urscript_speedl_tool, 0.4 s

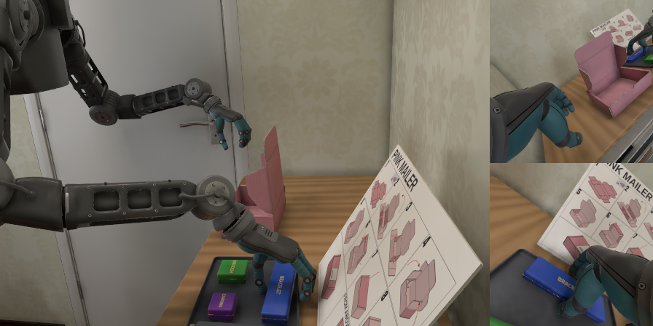R 42 441 648, 9 100 -1, 97 -9 -22, 63, tips 14 6 124, 21 84 125, 4 84 125, -13 85 122. L -58 302 1232, 10 98 -20, -89 18 42, 44, tips 15 -17 124, 21 -76 125, 4 -76 125, -12 -77 122. Base. Camera 1283, -2 28 96, 100 7 0

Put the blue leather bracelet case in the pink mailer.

speedl(in_tool([0.000, 0.000, 0.000, 0.00, 0.00, 0.00]), a=5) # right
rq_move(125) # right
set_thumb([-0.001, -0.002, 0.000]) # right
set_index([0.001, -0.004, 0.000]) # right
set_middle([0.000, -0.001, -0.001]) # right
set_ring([0.000, -0.013, 0.000]) # right
speedl(in_tool([0.000, 0.000, 0.000, 0.00, 0.00, 0.00]), a=5) # left
rq_move(138) # left
set_thumb([0.000, 0.000, 0.000]) # left
set_index([0.000, 0.000, 0.000]) # left
set_middle([0.000, 0.000, 0.000]) # left
set_ring([0.000, 0.000, 0.000]) # left
set_base([0.000, 0.000, 0.000])
